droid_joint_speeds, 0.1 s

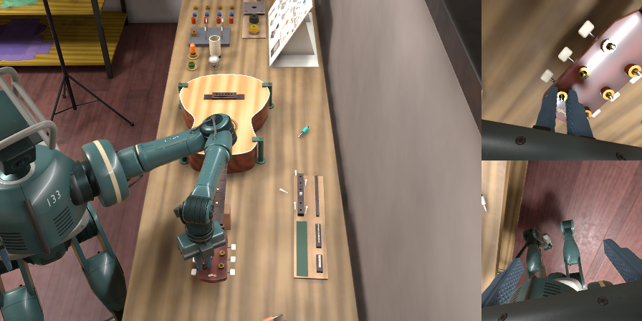R joints 155 34 -111 98 -36 102 -120, 324 -140 1132, 0 0 -100, 0 -100 0, 110. L joints -43 108 54 117 -74 93 -143, 374 342 904, 0 0 -100, 6 100 0, 14. Torso joints 245. Base. Camera 1218 14 2132, -64 34 -69, 48 88 -2

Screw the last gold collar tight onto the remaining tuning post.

[0.00, 0.00, 0.00, 0.00, 0.00, 0.00, 0.00, 0.00, 0.00, 0.00, 0.00, 0.00, 0.00, 0.00, 0.02, 0.74, 0.000, 0.000, 0.000, 0.00]
